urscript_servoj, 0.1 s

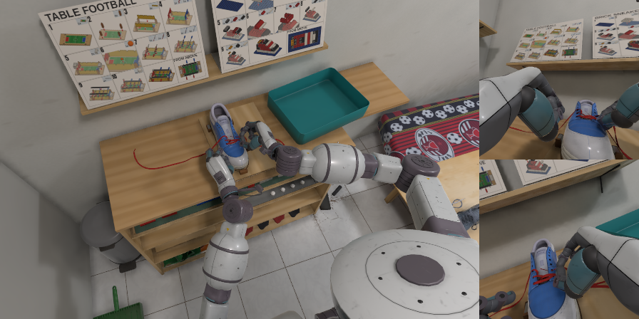R joints 94 39 -73 111 3 -61 128, 851 -2 867, 53 61 -59, 83 -51 22, 0, tips 25 49 134, 28 64 136, 9 56 79. L joints 48 20 -27 119 -39 -46 87, 805 102 882, 86 -28 -42, -50 -49 -71, 0, tips 30 -55 100, 26 -60 154, 8 -55 93. Torso joints 316. Base. Camera 176 271 1826, 51 -20 -84, -37 -93 0
servoj([1.6323, 0.6810, -1.2703, 1.9432, 0.0510, -1.0646, 2.2272]) # right
rq_move(255) # right
set_thumb([0.025, 0.049, 0.134]) # right
set_index([0.028, 0.064, 0.136]) # right
set_middle([0.009, 0.056, 0.079]) # right
servoj([0.8397, 0.3434, -0.4636, 2.0795, -0.6796, -0.8101, 1.5226]) # left
rq_move(255) # left
set_thumb([0.030, -0.055, 0.100]) # left
set_index([0.026, -0.060, 0.154]) # left
set_middle([0.008, -0.055, 0.093]) # left
set_torso([0.316])
set_base([0.000, 0.000, 0.0000])

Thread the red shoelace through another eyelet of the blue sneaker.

set_thumb([0.024, 0.043, 0.133]) # right
set_index([0.027, 0.073, 0.135]) # right
set_middle([0.009, 0.055, 0.090]) # right
set_base([0.000, 0.000, 0.0001])
